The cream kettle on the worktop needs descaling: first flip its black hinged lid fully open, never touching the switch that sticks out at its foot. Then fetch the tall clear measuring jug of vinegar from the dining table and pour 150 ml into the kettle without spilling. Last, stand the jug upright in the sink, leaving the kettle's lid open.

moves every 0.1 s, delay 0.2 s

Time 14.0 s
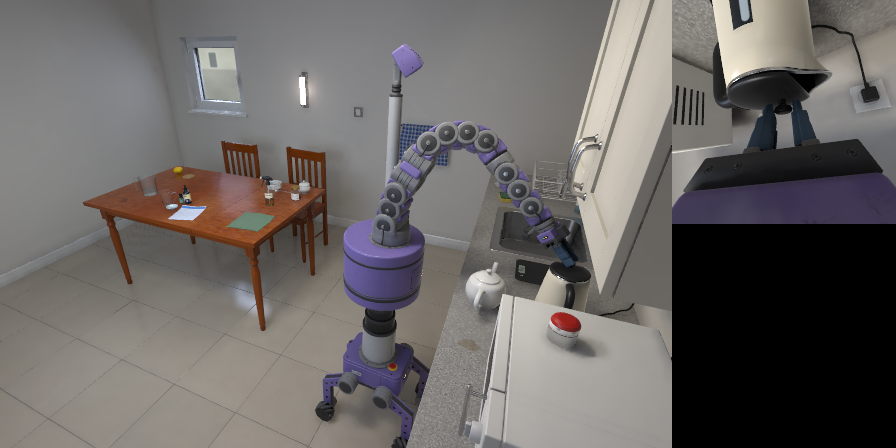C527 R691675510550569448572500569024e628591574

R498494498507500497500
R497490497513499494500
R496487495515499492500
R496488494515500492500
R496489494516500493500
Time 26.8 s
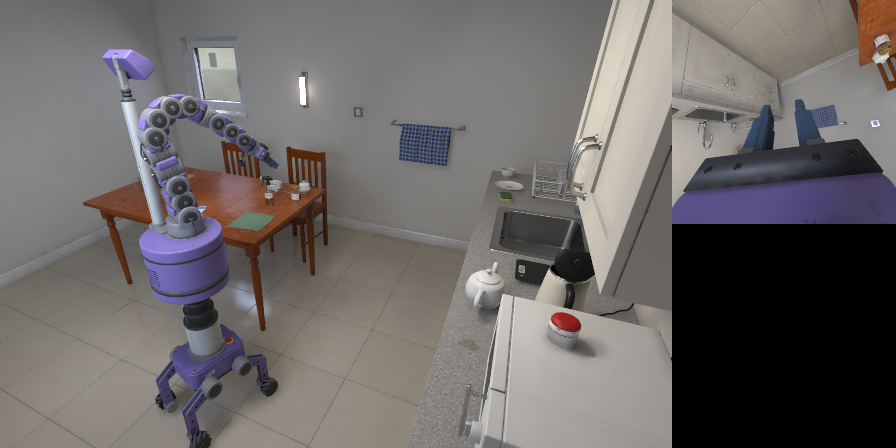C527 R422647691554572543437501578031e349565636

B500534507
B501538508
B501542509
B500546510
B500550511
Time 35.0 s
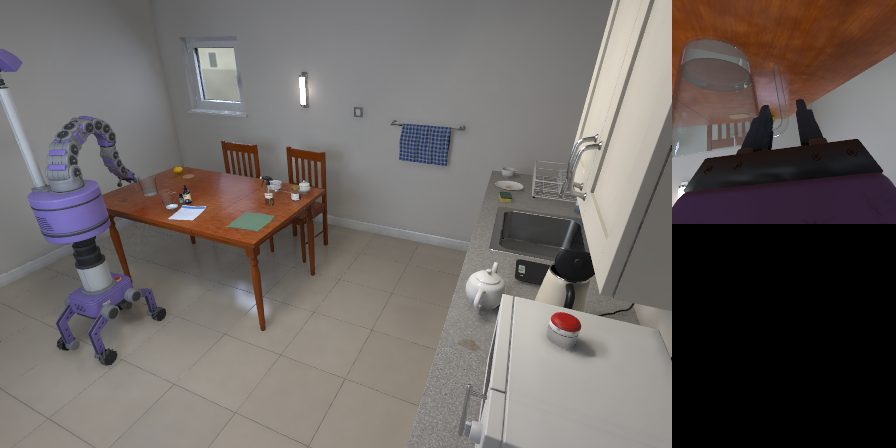C527 R117747914498569572400499498034e126645856

R500506506500501500500
hold
hold
hold
R502499498500502499489
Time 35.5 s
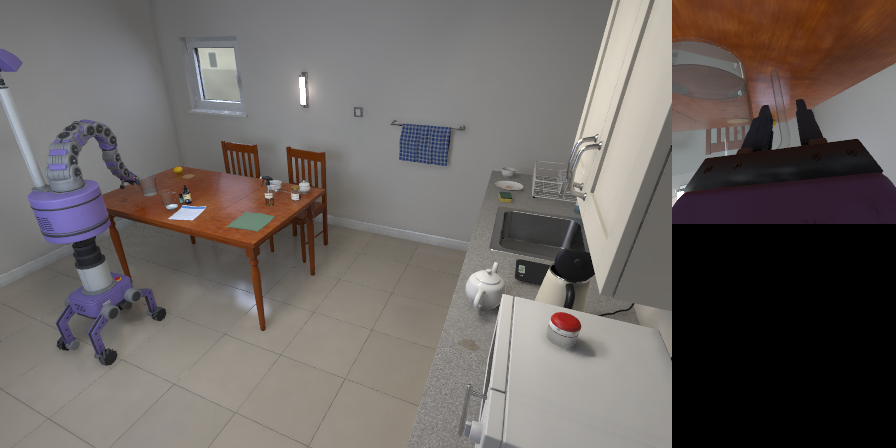C527 R117752919498569572400499499034e124650859

R503499497500503499465
hold
R501498499500501500500
hold
R500496499
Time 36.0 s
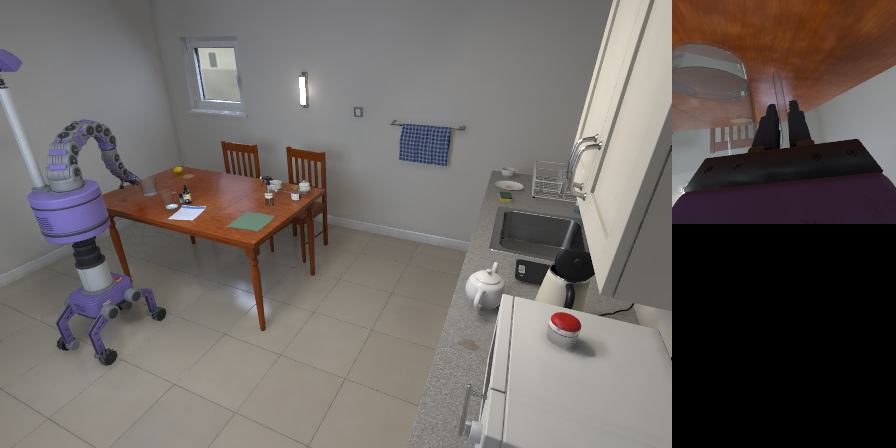C527 R118752919501569572400500501014e122650859

R500489499500497496500
R500479499500494493500
R500467499500494494500
R501458499500496495500
R502452498
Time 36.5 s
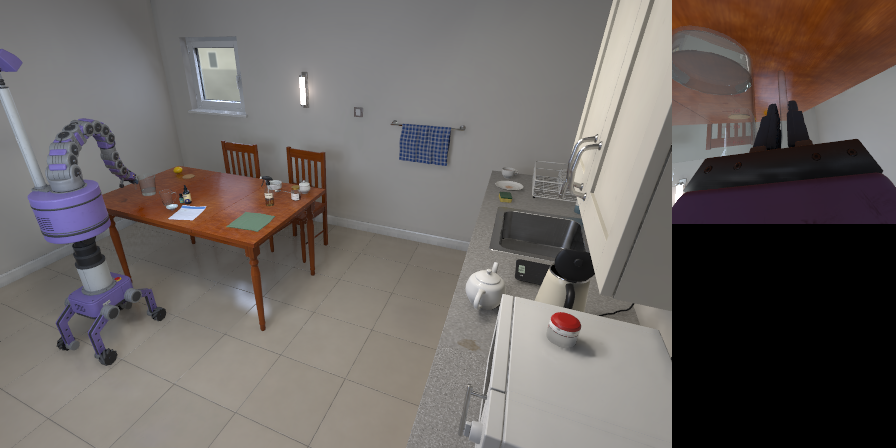C527 R117748919501570572400505497014e121646858

R503449499
R508449497501501499500
R514451494501502499500
R522455489500504499500
R530457486500506499500
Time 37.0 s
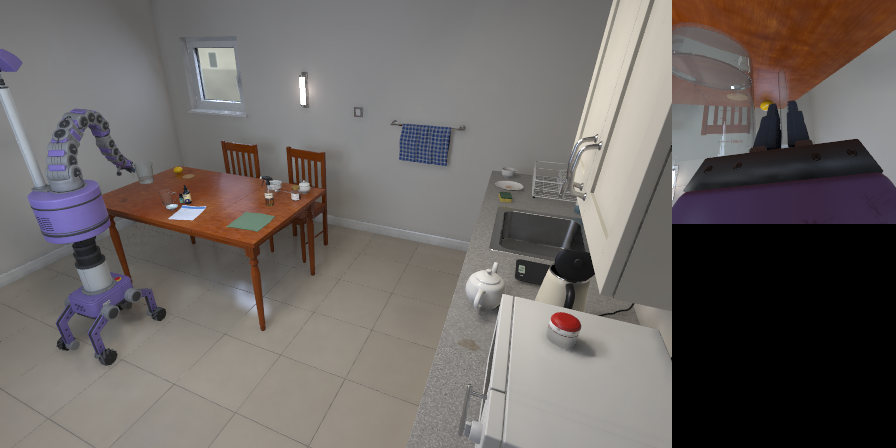C527 R119722918502570572400508495014e123620849

R535462484500507499500
R539465483500507499500
R541467482501508499500
R543468480501509499500
R543470479500509499500
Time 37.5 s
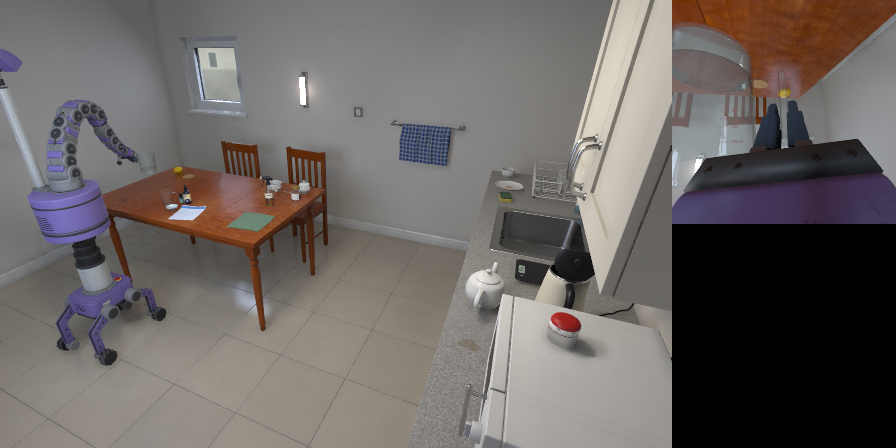C527 R137702910510570571401508506014e131603836

R543469480500508499500
R543470480500508499500
R543469480500509499500
R543468480500509499500
R542469479500508499500
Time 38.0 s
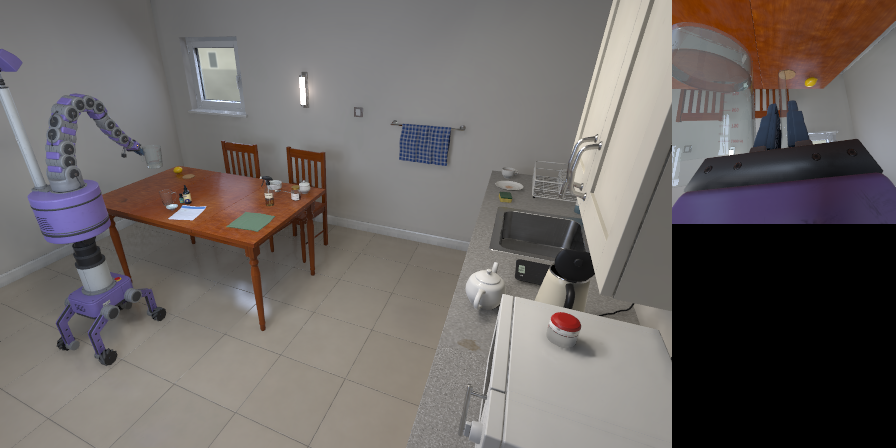C527 R157688900520569569402508520014e139593825

R543469480500508498500
R543469479500509498500
R542470479500509499500
R539472480500508499500
R525481487500505499500
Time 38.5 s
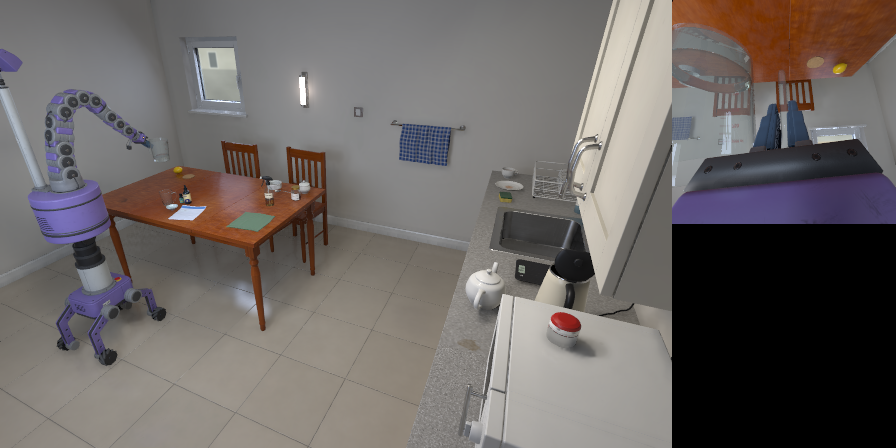C527 R182671888532569565407508537014e146581810

R509490495500502498500
R501496499
hold
hold
hold
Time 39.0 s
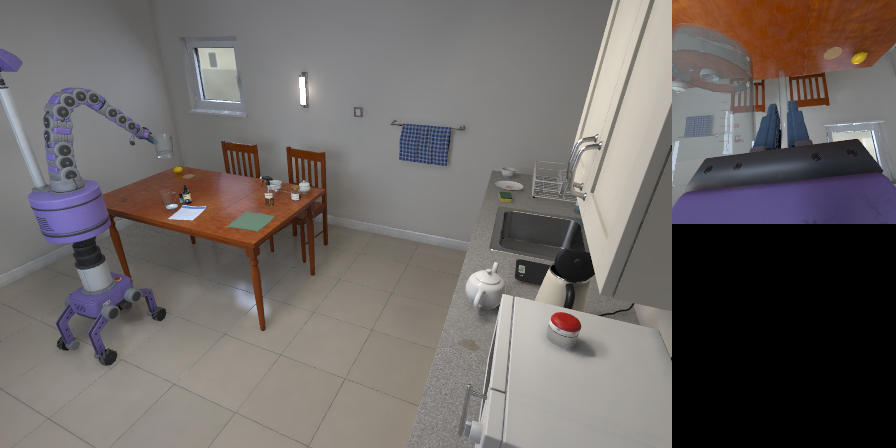C527 R190666884536569563410508543014e147579808

hold
R499497499499500498500
hold
hold
hold
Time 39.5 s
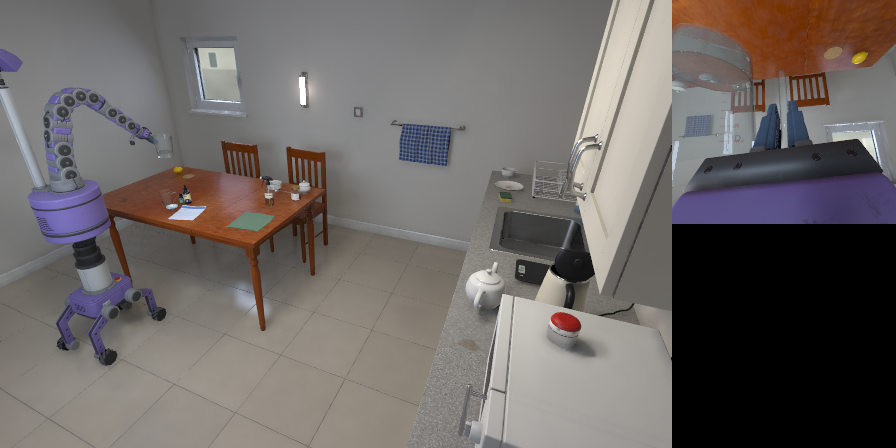C527 R190666884536569562410509543014e147579808

hold
B500498500
B500495499
B500490499
B499486499
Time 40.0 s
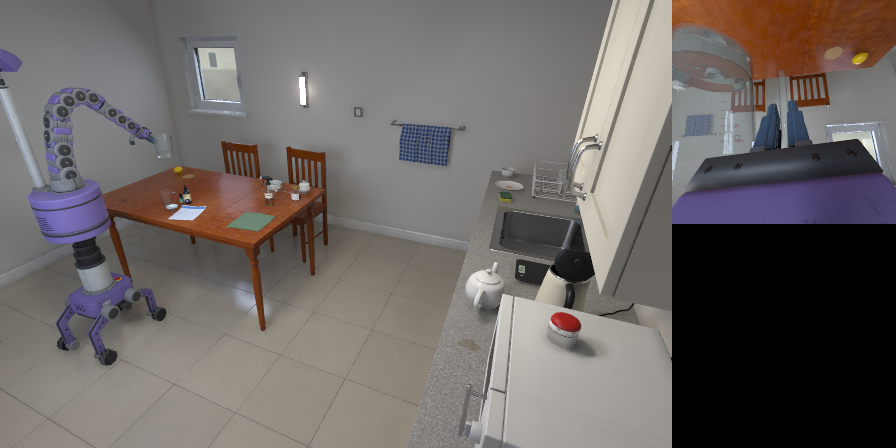C527 R190665884536569562410509543014e147579808

B499482498
B499478497
B499474497
B498470497
B498467497
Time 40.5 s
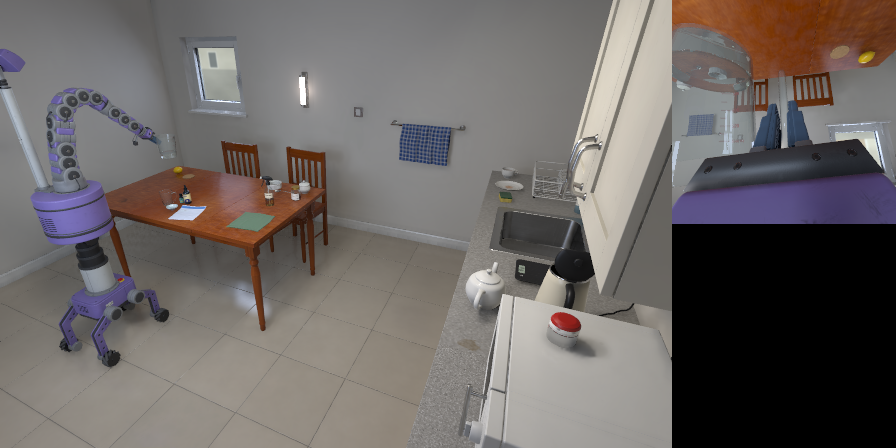C527 R200665880537569562410509543014e159579803

B498463496
B498460495
B498456495
B498453495
B498450495
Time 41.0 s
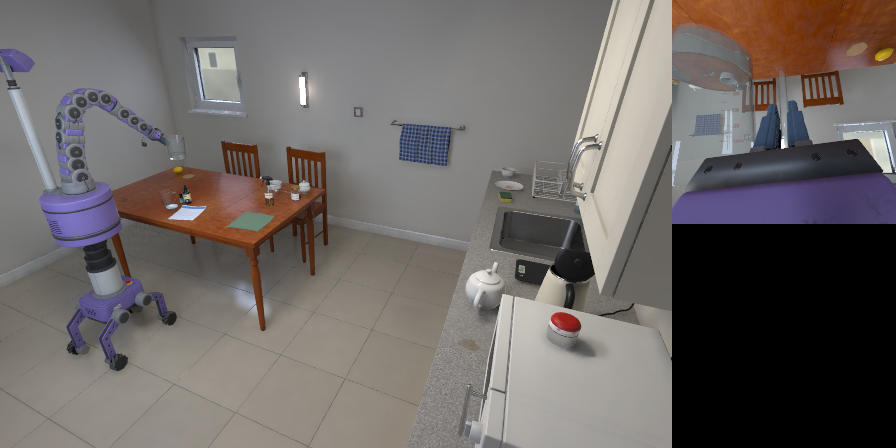C527 R221665871538569561411509545014e179579794

B497447494
B497444494
B497441494
B497439493
B497437493
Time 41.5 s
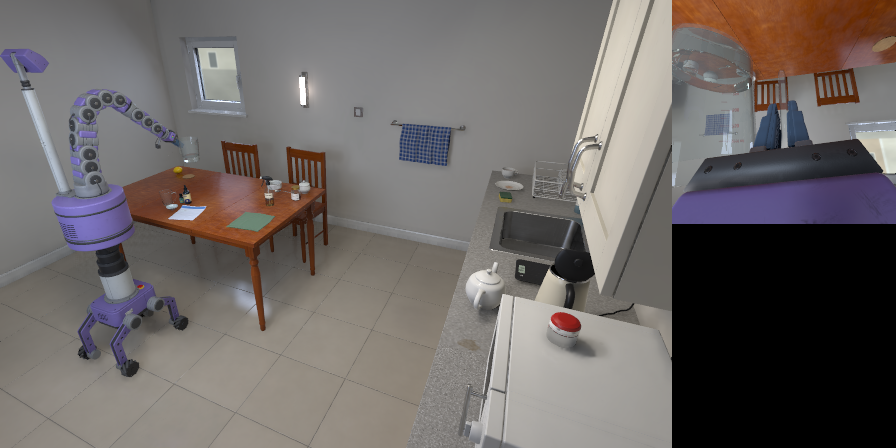C527 R246665858539569561412509546014e201579783

B497434493
B496432492
B496431492
B496430492
B496428492
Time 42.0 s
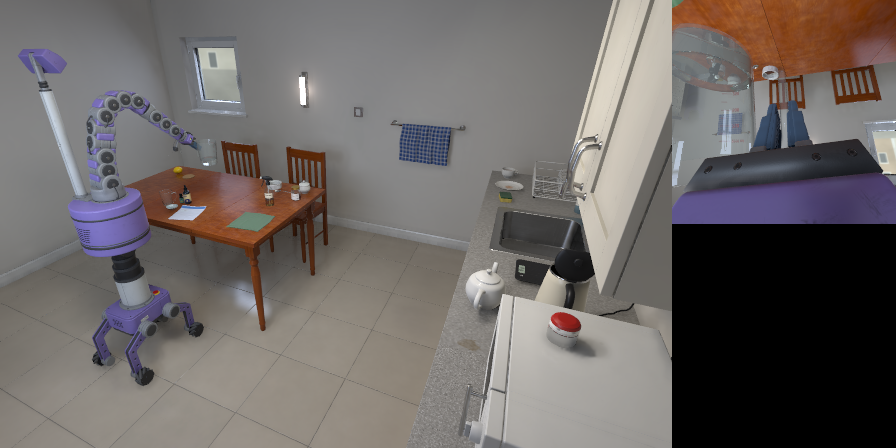C527 R286666838541569559413509549014e241579763

B496427492
B497426492
B497426492
B496425492
B496425492
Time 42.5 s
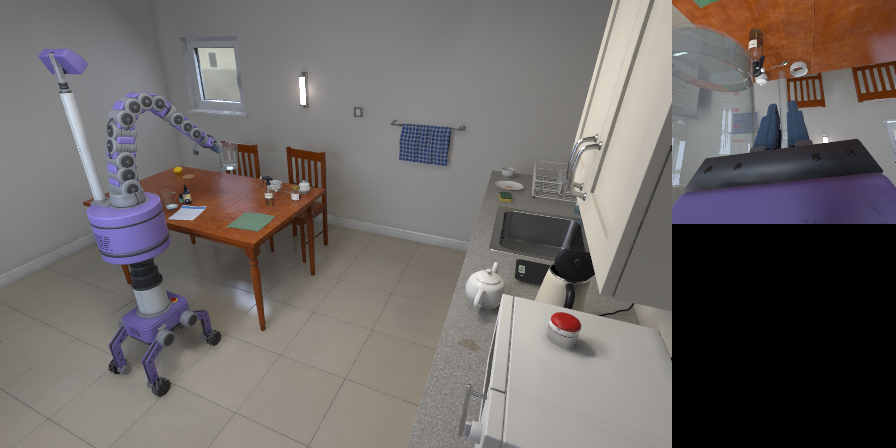C527 R321665819542569558415509551014e270579747

B496425492
B496425492
B496426492
B496427492
B496427492
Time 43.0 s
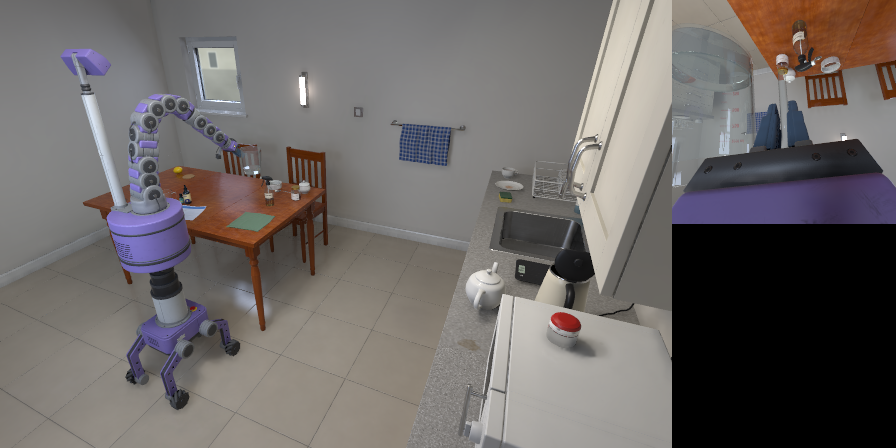C527 R361666795544569557416509554014e308579725

B496428492
B496430492
B497432492
B497433493
B497435493
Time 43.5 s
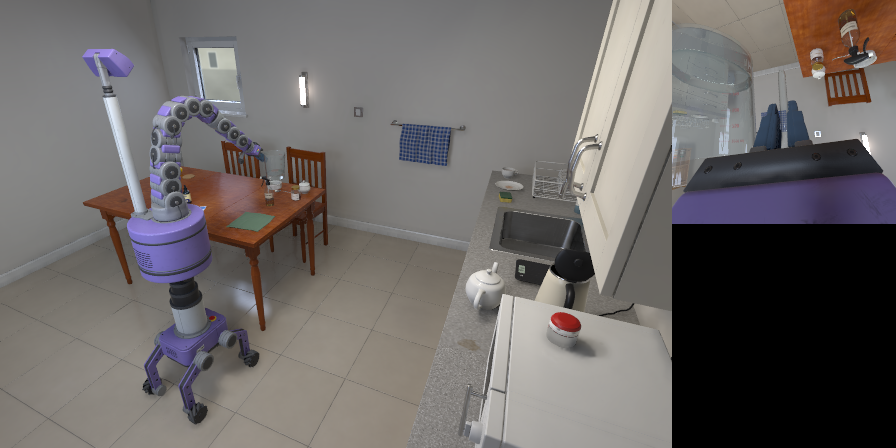C527 R403665769546569555418509557014e350579699

B497437493
B497440493
B497443494
B497445494
B497448494
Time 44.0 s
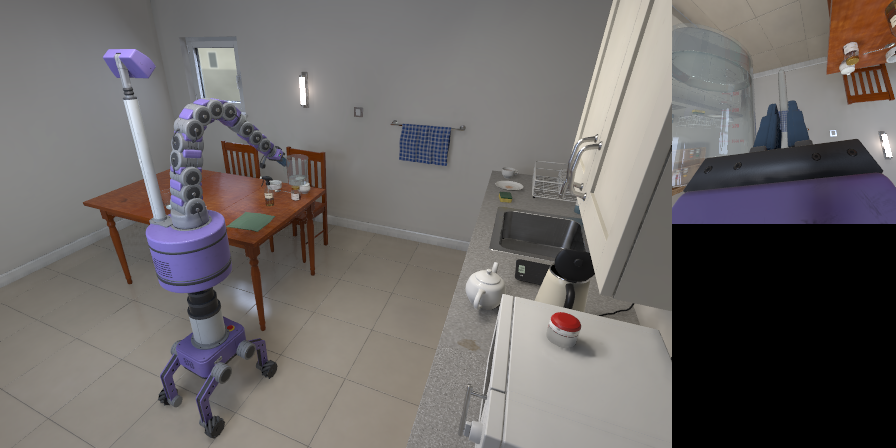C527 R435666747547569554420509559014e380579679

B497451495
B498454495
B498457495
B498460496
B498464496
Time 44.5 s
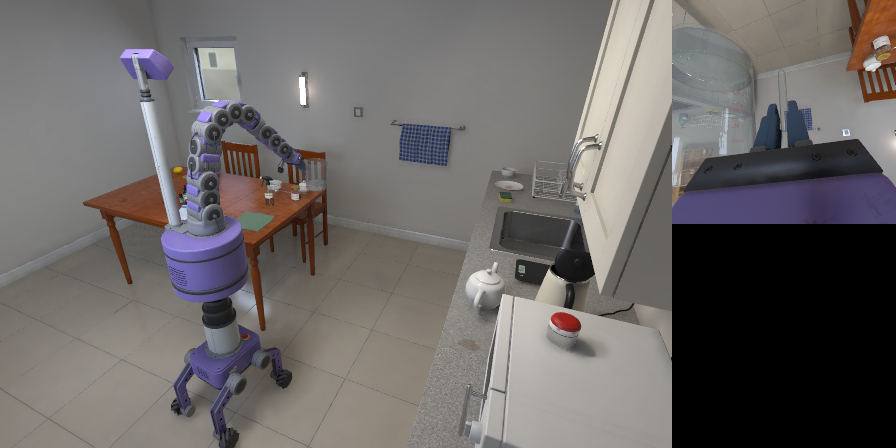C527 R460665729548569553421509561014e403579663

B498468496
B499472497
B499476498
B499480498
B499483498
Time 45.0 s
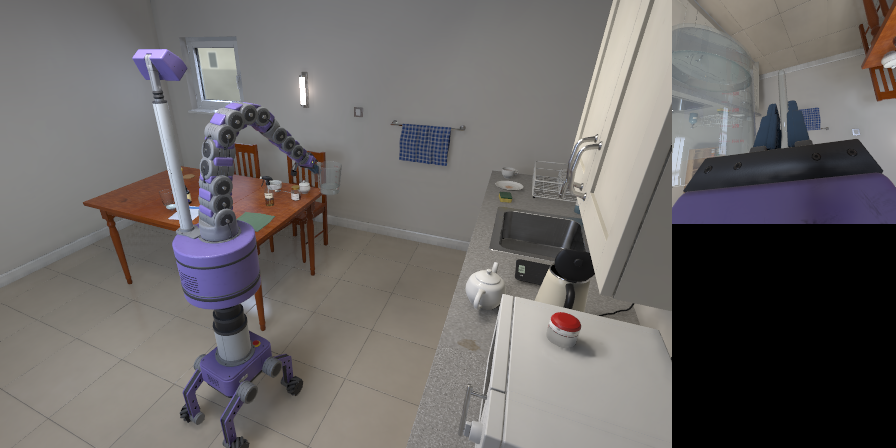C527 R476665717549569553422509562014e417579652

B500487498
B500491499
hold
hold
hold
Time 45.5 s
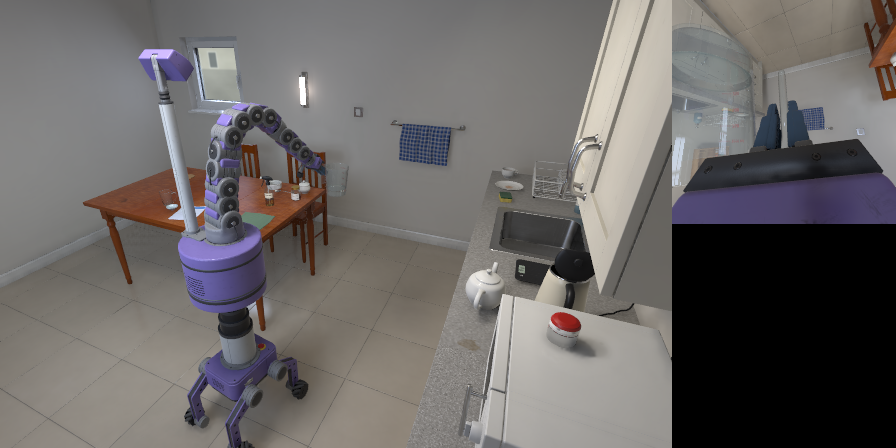C527 R483666712549569552422509562014e422579648

hold
hold
hold
hold
B503500498
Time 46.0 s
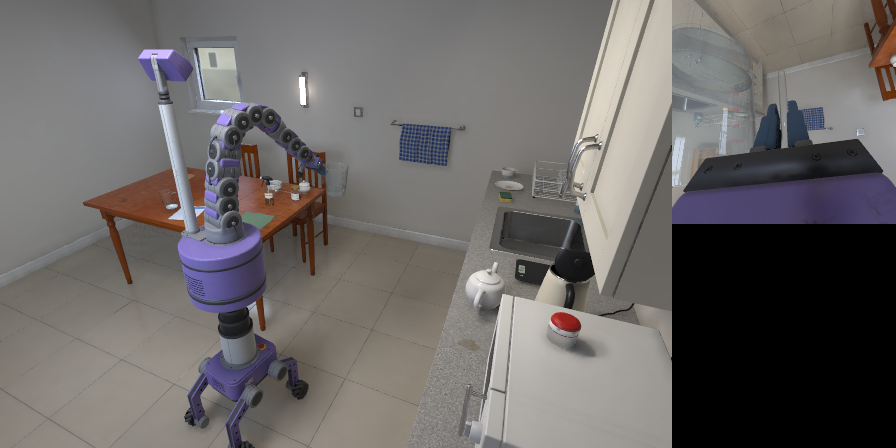C527 R482665713550569552422509562014e422579648

B508500493
B513499488
B518499484
B524499480
R500498499 B529498475
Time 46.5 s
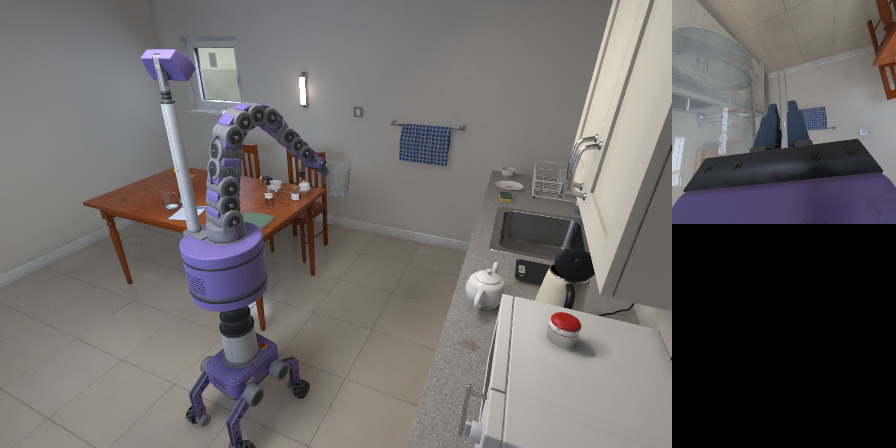C527 R488665713551569551424509564014e427579651

B534497471
B539497467
B544497462
B548496458
B552495455
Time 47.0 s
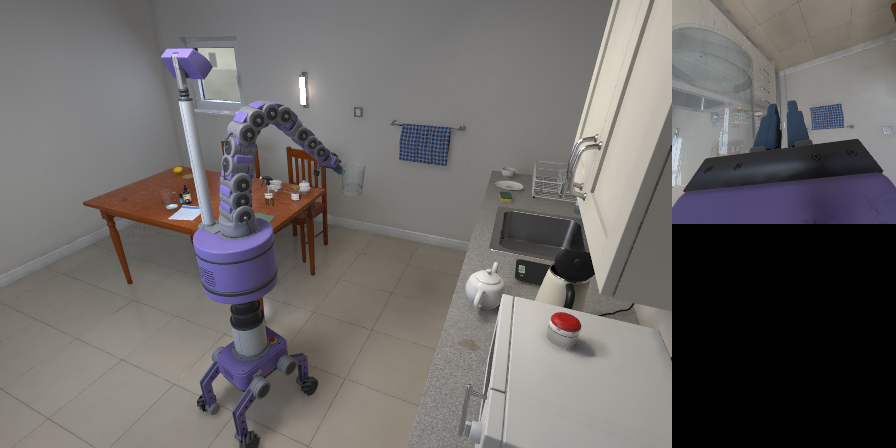C527 R508665714555569546430509571014e441579658

B556495453
B559495450
B562494446
B565493444
B567493442
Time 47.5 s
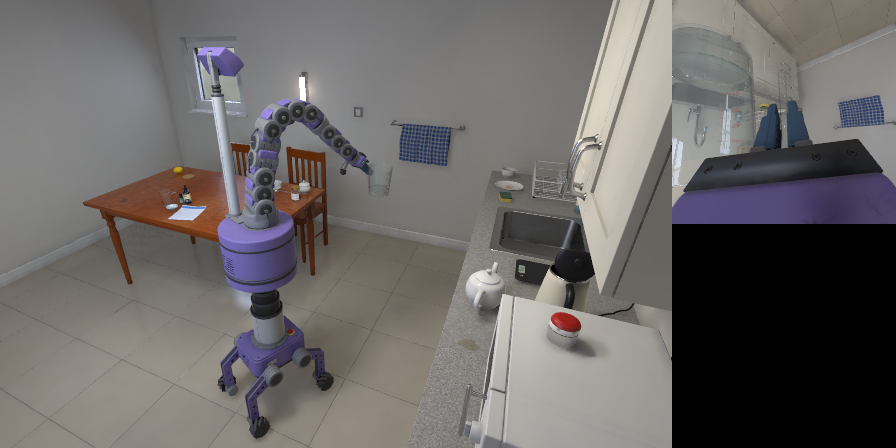C527 R546666711563569536443509582014e470579667

B569493440
B571493439
B572493438
B573492437
B574492437
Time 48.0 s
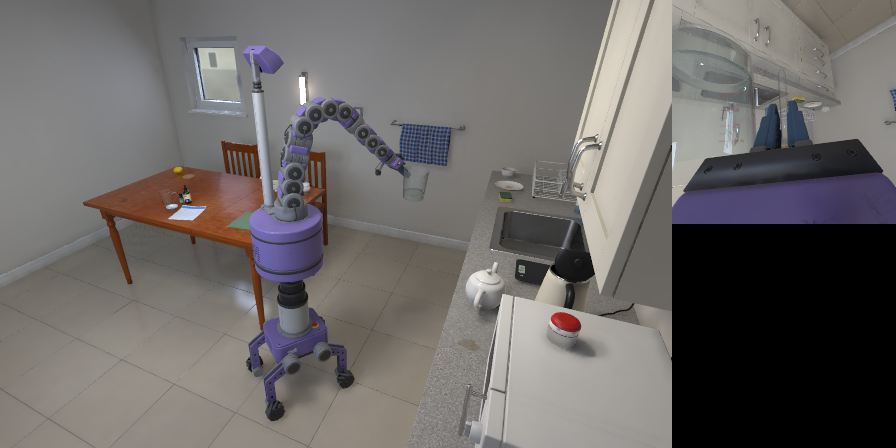C527 R593665697569569521463509593014e509579671

B573492437
B573492437
B572493438
B570493439
B569493440
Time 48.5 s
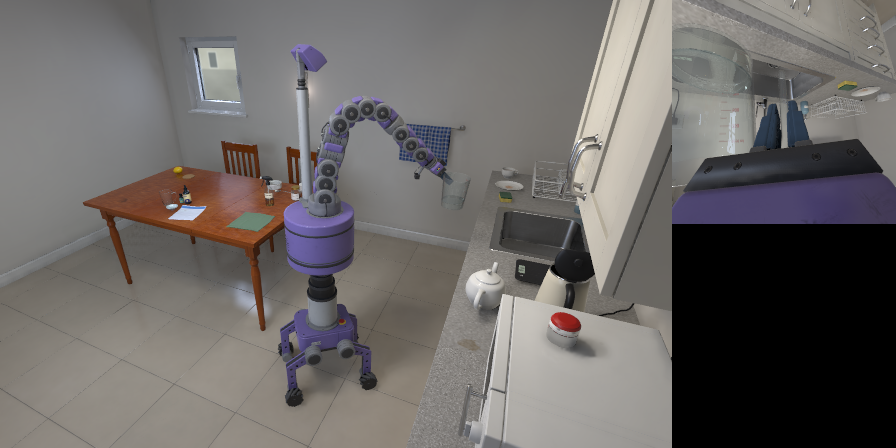C527 R638665671572569504486509599014e551579665

B567493442
B564494445
B562494447
B559494449
B555495452
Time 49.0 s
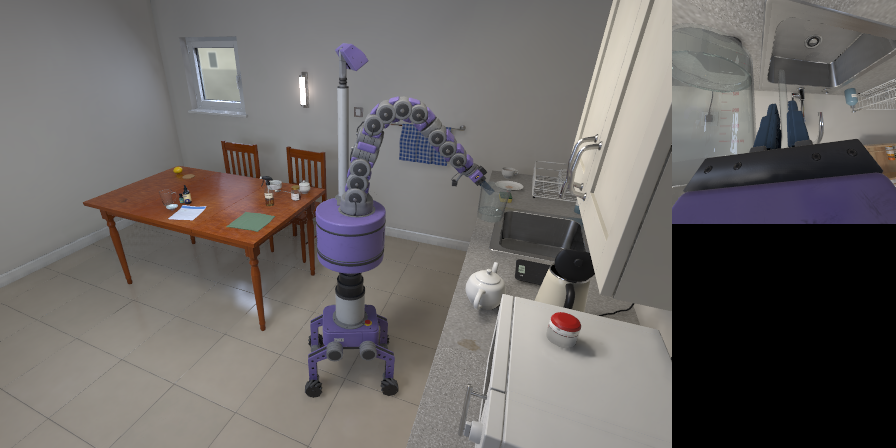C527 R677666634571569486511509599014e593579648

B551496456
B547496460
B543496463
B539497467
B534498471
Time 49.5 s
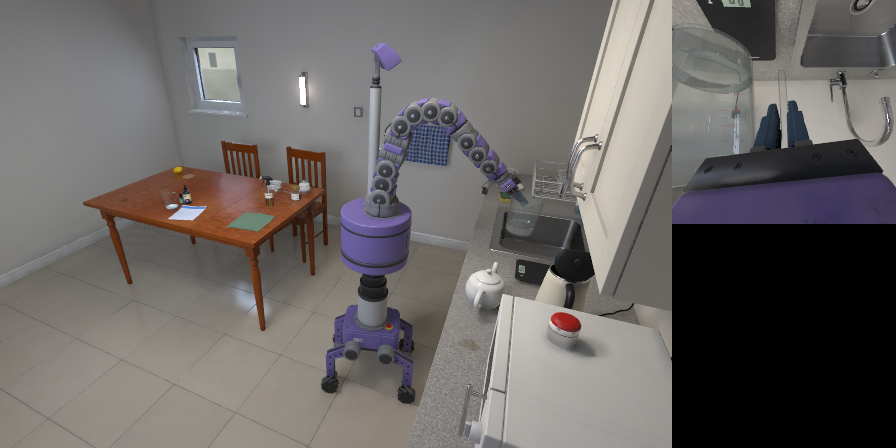C527 R698666603567569474528509596014e617579633

B528498475
B523498480
B518499485
B513499489
B507500494
